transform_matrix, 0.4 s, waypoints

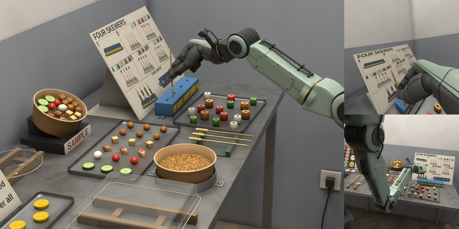R 734 163 152, 51 52 -68, 81 -55 19, 0, tips 19 46 149, 22 64 151, 8 53 84, -14 49 75. Base. Camera -542 1154 672, 73 -56 -38, -62 -79 -2
matrix: 0.276 0.813 0.512 0.734 0.651 -0.550 0.523 0.163 0.707 0.189 -0.681 0.152; gripper: 0.000; thumb: 0.019 0.046 0.149; index: 0.022 0.064 0.151; middle: 0.008 0.053 0.084; ring: -0.014 0.049 0.075
base: 0.000 0.000 0.000

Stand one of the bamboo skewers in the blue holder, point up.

matrix: 0.520 0.660 0.542 0.781 0.420 -0.750 0.511 0.151 0.744 -0.038 -0.667 0.148; thumb: 0.020 0.050 0.147; index: 0.023 0.060 0.150; ring: -0.014 0.049 0.074
